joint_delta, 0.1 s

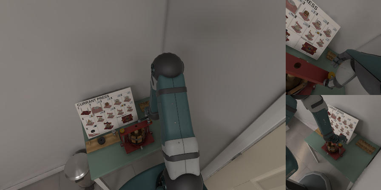R joints 14 45 128 -30 0, 509 -97 202, 0 0 -100, 97 -24 0, 50, tips 15 13 125, 24 78 126, 6 77 125. Torso joints 842. Base. Camera 13 142 1014, 64 -26 -72, -38 -93 0

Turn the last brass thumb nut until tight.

R489507470523500486t501505500m500501500 B500500500
